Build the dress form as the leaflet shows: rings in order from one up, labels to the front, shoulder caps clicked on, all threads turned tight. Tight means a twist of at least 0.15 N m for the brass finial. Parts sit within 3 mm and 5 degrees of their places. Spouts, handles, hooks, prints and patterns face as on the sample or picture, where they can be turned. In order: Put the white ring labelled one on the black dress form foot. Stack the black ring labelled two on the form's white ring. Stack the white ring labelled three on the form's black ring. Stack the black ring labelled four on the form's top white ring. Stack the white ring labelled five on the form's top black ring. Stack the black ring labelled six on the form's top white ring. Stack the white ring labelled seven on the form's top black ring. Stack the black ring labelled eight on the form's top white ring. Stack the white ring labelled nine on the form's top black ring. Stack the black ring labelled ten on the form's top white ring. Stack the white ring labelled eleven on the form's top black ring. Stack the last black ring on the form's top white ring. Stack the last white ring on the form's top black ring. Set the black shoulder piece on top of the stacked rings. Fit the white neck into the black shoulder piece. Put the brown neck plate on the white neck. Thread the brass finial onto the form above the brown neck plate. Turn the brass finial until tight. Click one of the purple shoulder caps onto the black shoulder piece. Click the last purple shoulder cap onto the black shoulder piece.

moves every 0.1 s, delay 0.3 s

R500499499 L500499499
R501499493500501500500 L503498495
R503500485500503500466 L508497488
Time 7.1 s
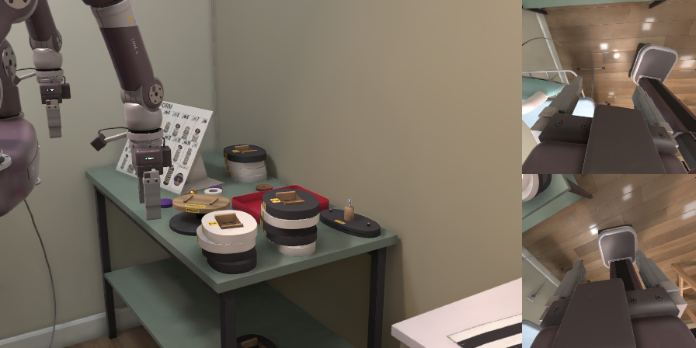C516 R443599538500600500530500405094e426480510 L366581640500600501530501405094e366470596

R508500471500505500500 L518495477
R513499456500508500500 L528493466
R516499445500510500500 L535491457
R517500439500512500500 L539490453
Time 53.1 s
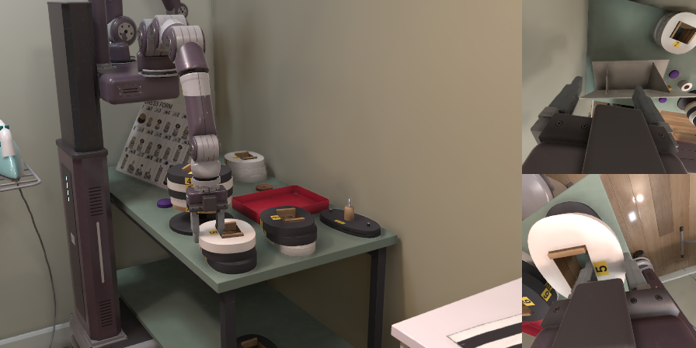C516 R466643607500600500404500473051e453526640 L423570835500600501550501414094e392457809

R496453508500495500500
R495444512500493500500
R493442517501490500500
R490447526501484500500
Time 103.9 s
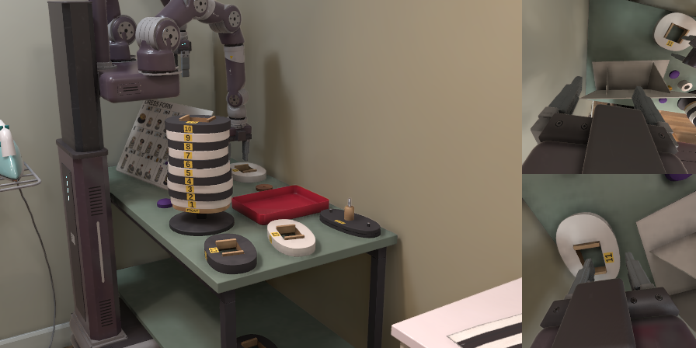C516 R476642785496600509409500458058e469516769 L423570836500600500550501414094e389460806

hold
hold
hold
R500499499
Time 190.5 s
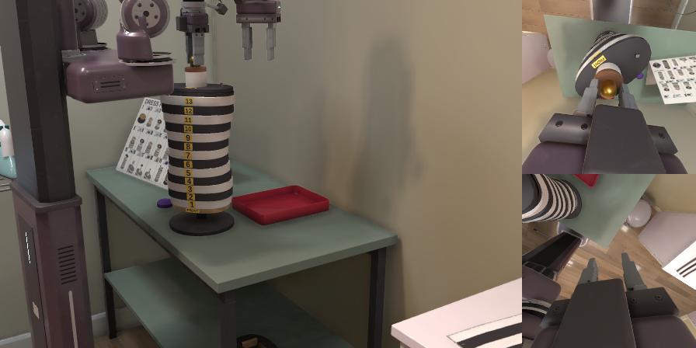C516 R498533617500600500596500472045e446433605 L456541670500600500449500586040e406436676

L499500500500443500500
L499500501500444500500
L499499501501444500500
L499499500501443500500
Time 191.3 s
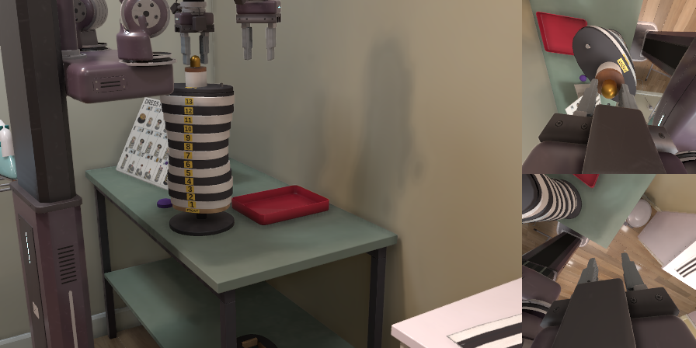C516 R498533617500600500596500472045e446433605 L456541670500600500418500443040e406436676

L499500500500443500500
L499500501500444500500
L499499501500444500500
L499499500500444500500
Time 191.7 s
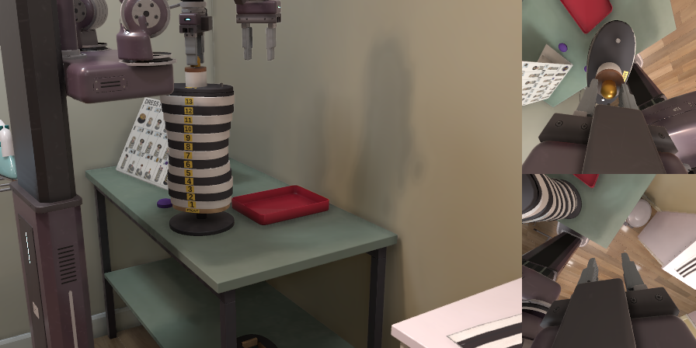C516 R498533617500600500596500472045e446433605 L456541670500600500486500401040e406436676

L499499500500443500500
L499500500501443500500
L499500500501445500500
L499500500500452500500
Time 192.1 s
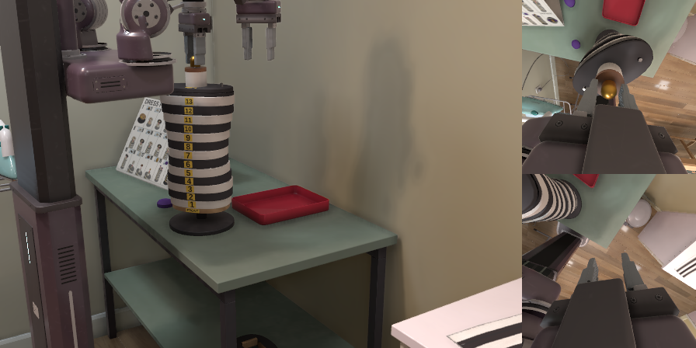C516 R498533617500600500596500472045e446433605 L456541670500600500563500422040e406436676

L499499500500461500500
L499499501500473500500
L500499501500484499460
L499500500500492499500
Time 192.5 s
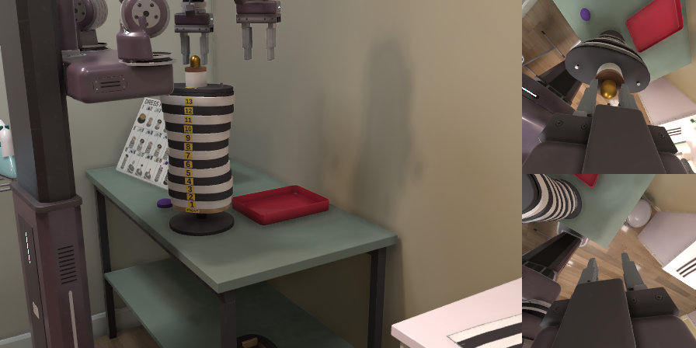C516 R498533617500600500596500472045e446433605 L456541670500600500599500488040e407436676

L499500500
hold
L499500500500503500500
L499500500500514500500
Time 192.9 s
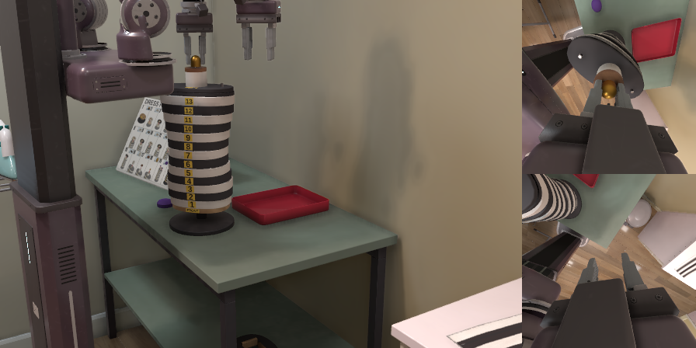C516 R498533617500600500596500472045e446433605 L456541670500600500599500517027e406436676

L499501500500528500500
L499501500500542500500
L499502500500551500500
L499502500499556501500
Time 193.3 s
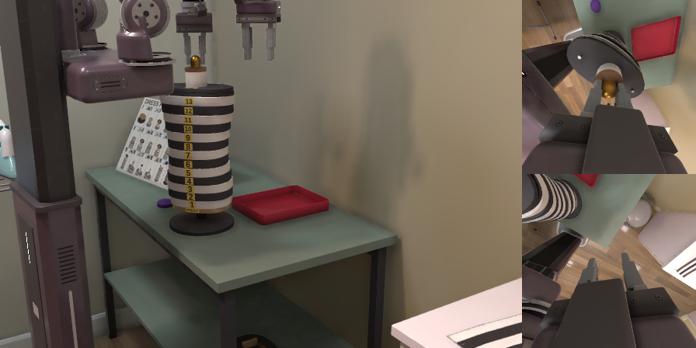C516 R498533617500600500596500472045e446433605 L456541670500600500600500509027e406436676

L499502501499557501500
L498502501499557500500
L498502500500557500500
L498502500500557500500
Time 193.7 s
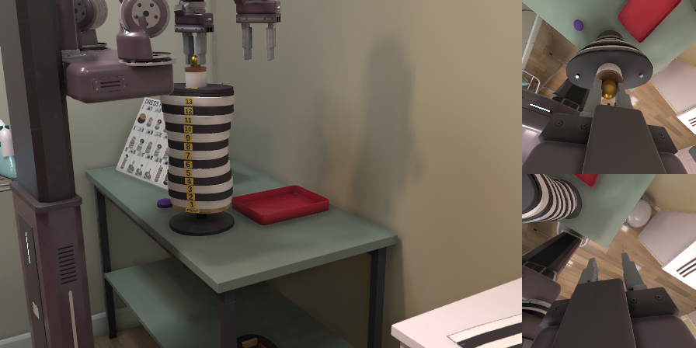C516 R498533617500600500596500472045e446433605 L456541670500600500583500444027e407436676

L498502501500557501500
L498502501499557501500
L498502501499557501500
L498502500500557501500
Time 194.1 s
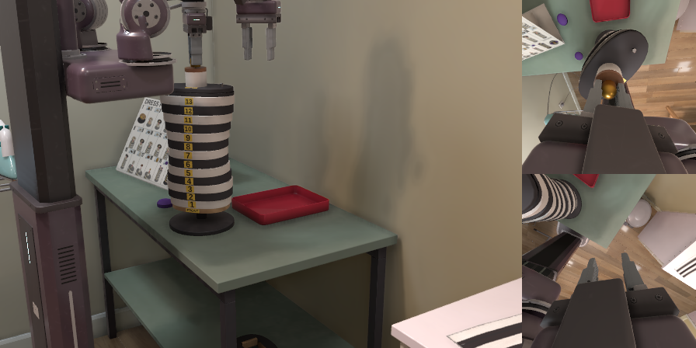C516 R498533617500600500596500472045e446433605 L456541670500600500515500401027e406436676

L498502500500556501500
L498502501499557501500
L498502501499557501500
L498502501500557501500
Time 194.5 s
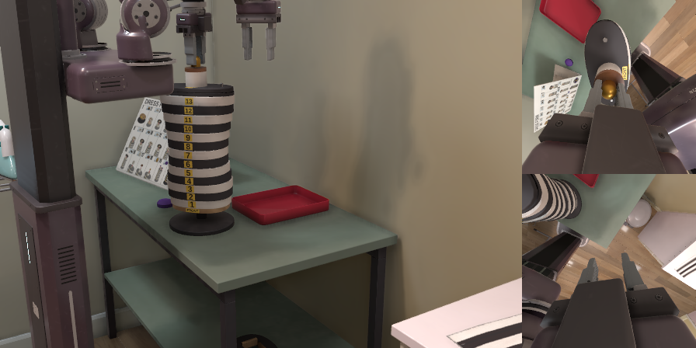C516 R498533617500600500596500472045e446433605 L456541670500600500438501422027e407436676

L499502501500557501500
L499502501500557501500
L499502501500557501500
L499502501500557501500
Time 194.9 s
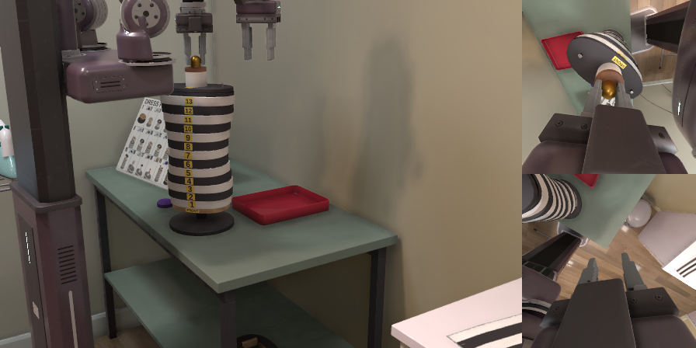C516 R498533617500600500596500472045e446433605 L456541670501600500400501492027e407436676

L499502501500556501500
L499502501500549501500
L499502501500540501500
L499502501500527501500
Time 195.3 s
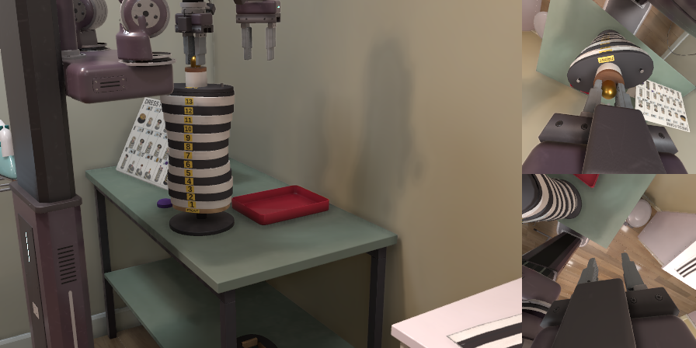C516 R498533617500600500596500472045e446433605 L456541670501600500427500568027e407436676

L499502501500517500500
L499502501500508500500
hold
hold
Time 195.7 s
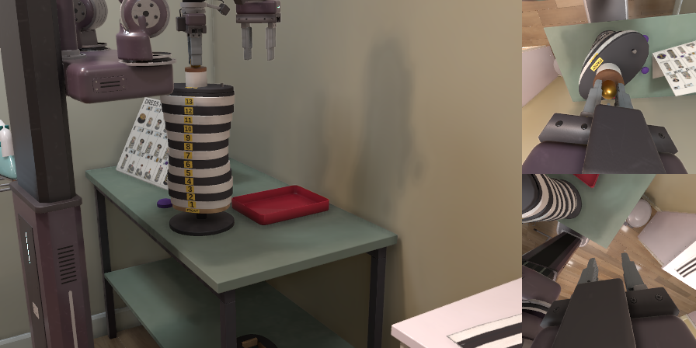C516 R498533617500600500596500472045e446433605 L456541670500600500476500597027e407436676

L499501501
L499500501500500500513
hold
hold
hold
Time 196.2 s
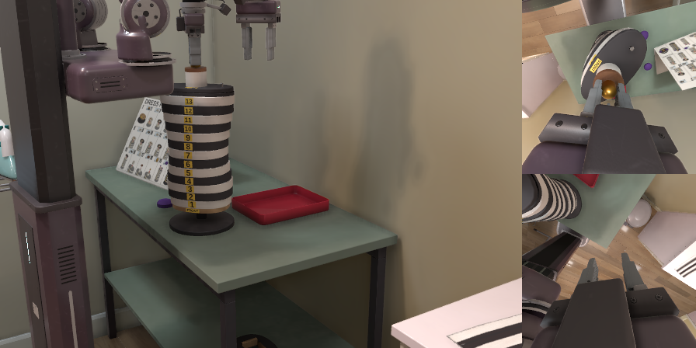C516 R498533617500600500596500472045e446433605 L456541670500600500483500599027e407436676

L500499500500498500500
L500499500500486500500
L499499500500472500500
L499500501500458500500
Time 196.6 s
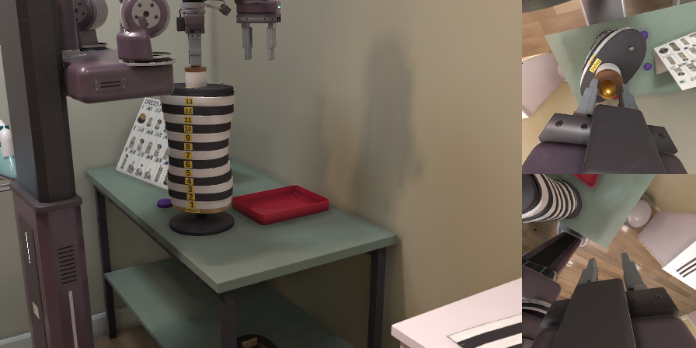C516 R498533617500600500596500472045e446433605 L456542670500600500483500598040e407436676

L499500501500449500500
L499500500501445500500
L499499500501444500500
L499499500500444500500
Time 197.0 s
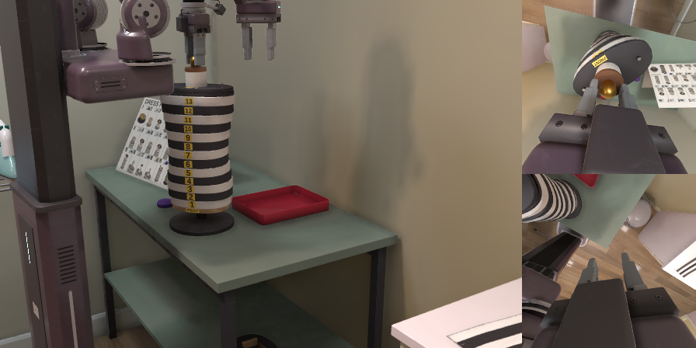C516 R498533617500600500596500472045e446433605 L456542670500600500441500580040e407436676

L499499500500443500500
L499500500501443500500
L499500501501443500500
L499500501500444500500
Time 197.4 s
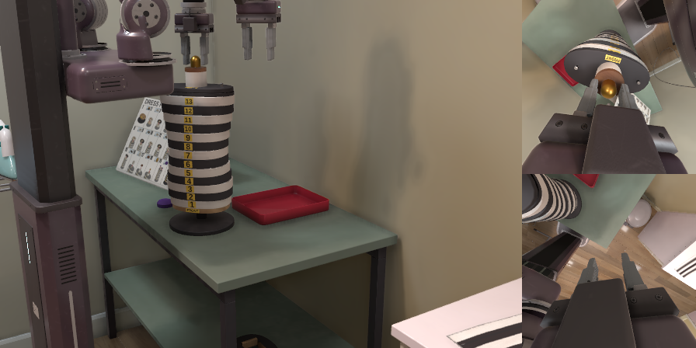C516 R498533617500600500596500472045e446433605 L456541670500600500401500512040e407436676

L499499500500444500500
L499499500500444500500
L499500500501443500500
L499500500501443500500
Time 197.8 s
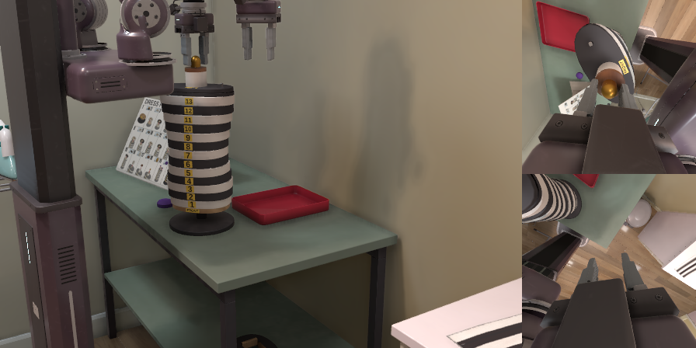C516 R498533617500600500596500472045e446433605 L456542670500600500424500435040e407436676

L499499500500444500500
L499499501500444499500
L499500501500443499500
L499500500500443500500
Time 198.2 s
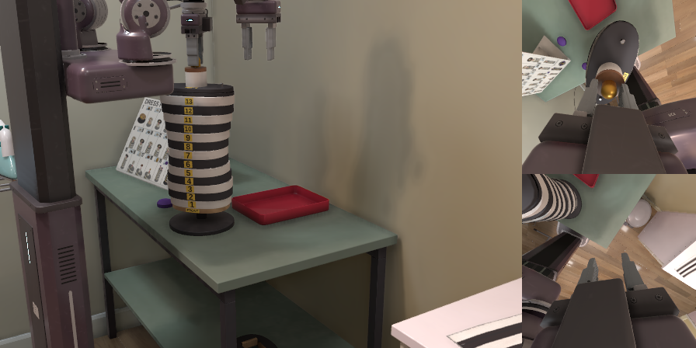C516 R498533617500600500596500472045e446433605 L456542670500600500496500400040e407436676

L499499500500444500500
L499499500501444500500
L499500500501445500500
L499500500500452500500
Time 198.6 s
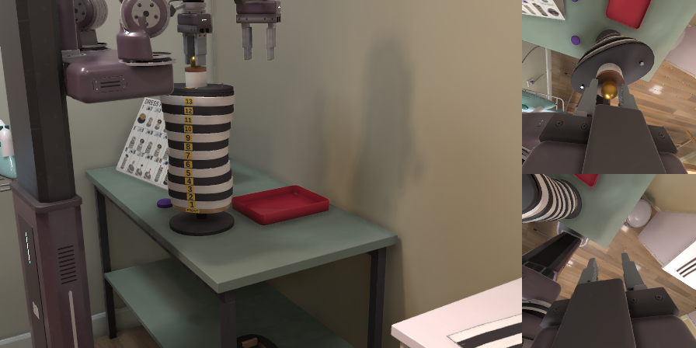C516 R498533617500600500596500472045e446433605 L456542670500600500571500429040e407436676

L499499500500461500500
L499499501500473500500
L499500501500483499460
L499500500500492499500
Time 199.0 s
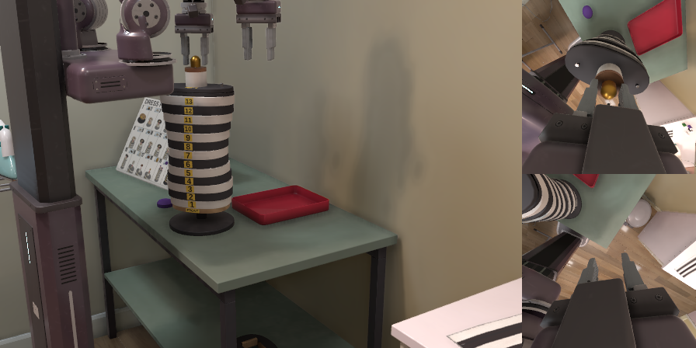C516 R498533617500600500596500472045e446433605 L456542670500600500600500495040e407436676

hold
hold
L499499500500503500500
L499500500500514500500
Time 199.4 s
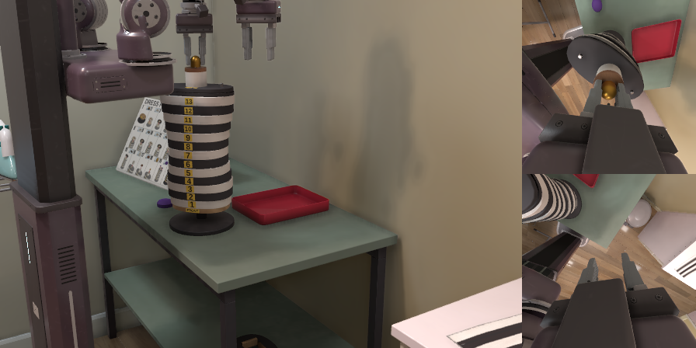C516 R498533617500600500596500472045e446433605 L456542670500600500598500518027e407436676

L499500500500528500500
L499501500500542500500
L499501500500551500500
L499501500499555501500
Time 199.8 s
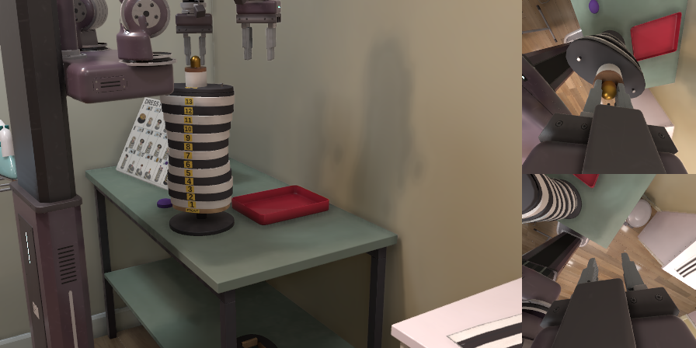C516 R498533617500600500596500472045e446433605 L456542670500600500600500504027e407436676

L499501501499556501500
L498501501499557500500
L498501500500557500500
L498501500500557500500
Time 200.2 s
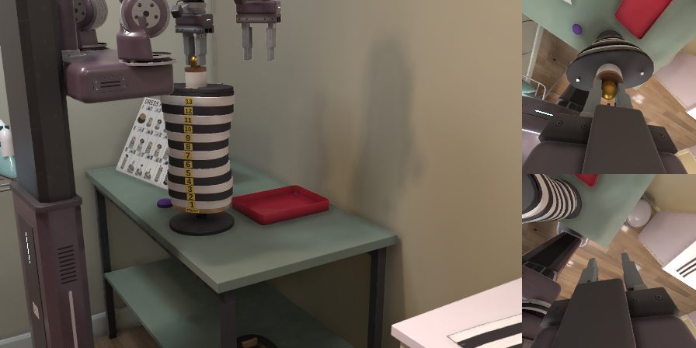C516 R498533617500600500596500472045e446433605 L456542670500600500577500436027e407436676

L498501501500557501500
L498501501499556501500
L498501501500556501500
L498501501500556500500
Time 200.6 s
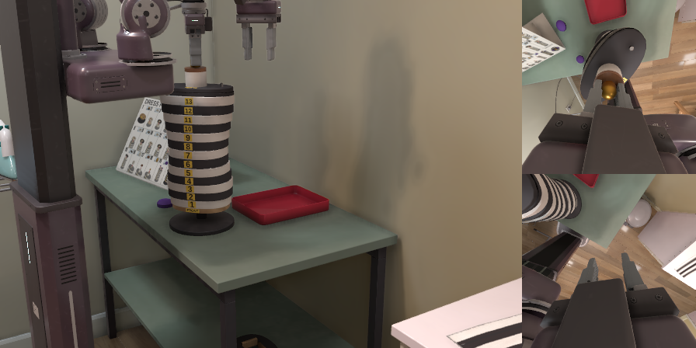C516 R498533617500600500596500472045e446433605 L456542670501600500505500400027e407436676

L498501501499557501500
L498501501499557501500
L498501501500557501500
L498501501500556500500
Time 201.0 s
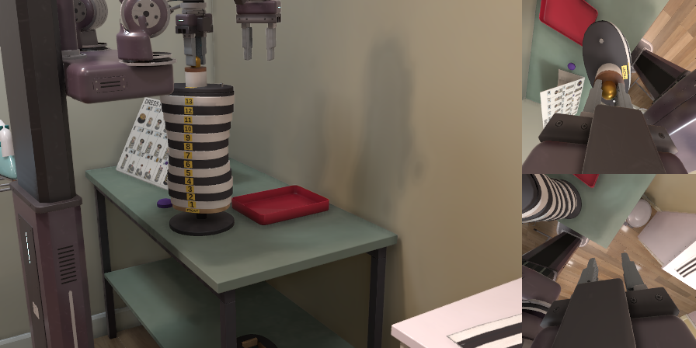C516 R498533617500600500596500472045e446433605 L456542670501600500430501428027e407436676

L498501501500556501500
L499501501500557501500
L499501501500557501500
L499501501500557501500
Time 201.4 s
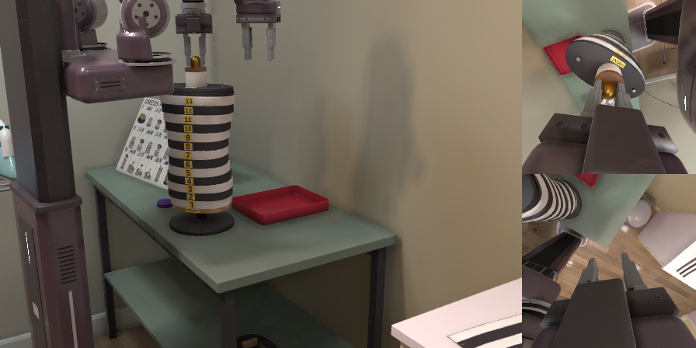C516 R498533617500600500596500472045e446433605 L456542670501600500400501502027e407436676

L499501501500555501500e500503500
L499501501500548501500
L499501501500540501500
L500501501500527500500
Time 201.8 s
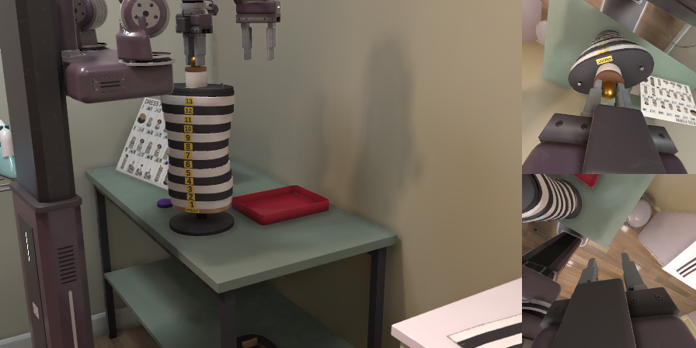C516 R498533617500600500596500472045e446433605 L456542670501600500434500575027e407436676

L500501501500516500500
L500501501500508500500
hold
hold
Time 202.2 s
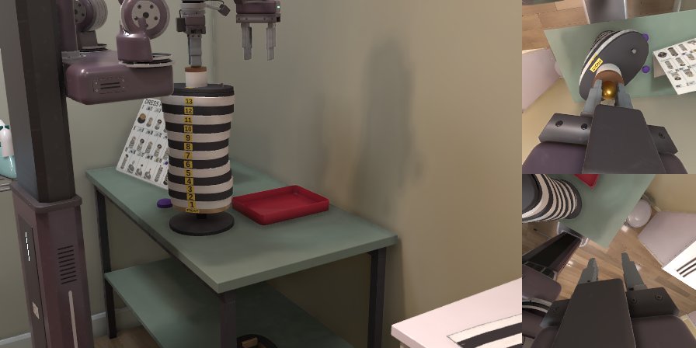C516 R498533617500600500596500472045e445433605 L456542670500600500478500598027e407436676

L500500501500499500504
L500500501500499500513
hold
L499499500500497500500
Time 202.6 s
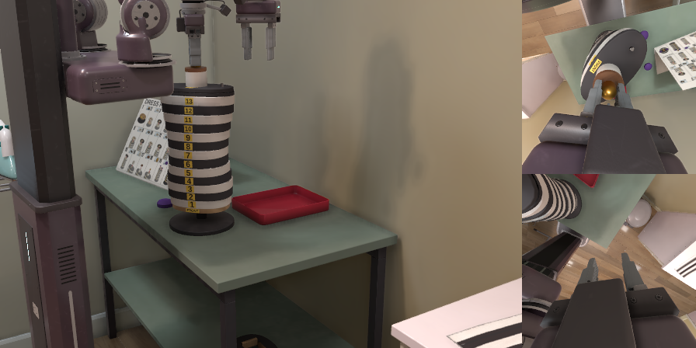C516 R498533617500600500596500472045e445433605 L456542670500600500483500599027e407436676

L499499500500486500500
L499499500500472500500
L499499500500459500500
L499499500501449500500
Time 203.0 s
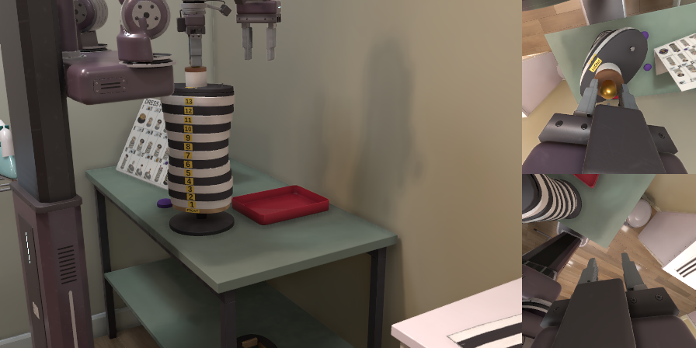C516 R498533617500600500596500472045e445433605 L456542670500600500479500598040e407436676

L499499500501444500500
L499499500500443500500
L499499501500444500500
L499500501500444500500
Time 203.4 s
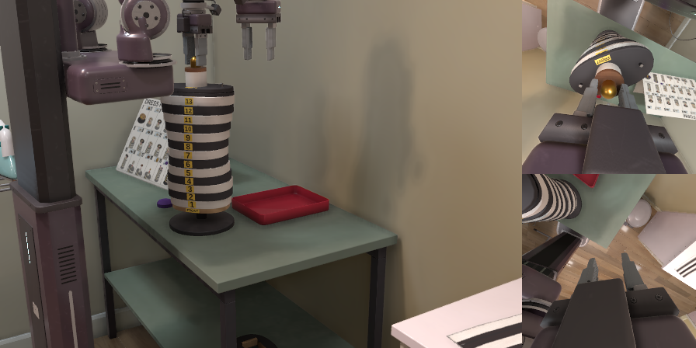C516 R498533617500600500596500472045e445433605 L456542670500600500426500567040e407436676

L499500500501444500500
L499500500501443500500
L499499500500443500500
L499499500500443500500
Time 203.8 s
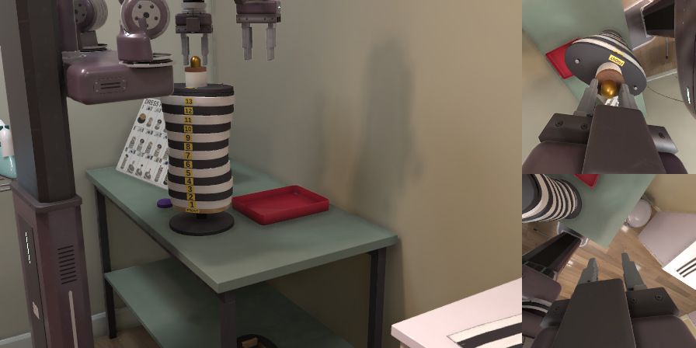C516 R498533617500600500596500472045e445433605 L456542670500600500400500491040e407436676

L499499501500444500500
L499500501501444500500
L499500500501444500500
L499500500500443500500
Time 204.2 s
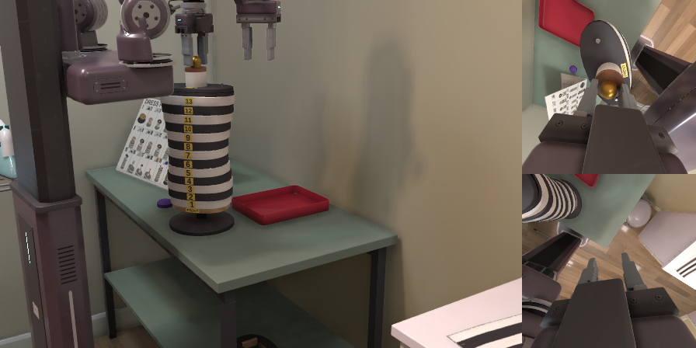C516 R498533617500600500596500472045e445433605 L456542670500600500439500421040e407436676

L499499500500443499500
L499499500500444500500
L499499500500444500500
L499500501501444500500
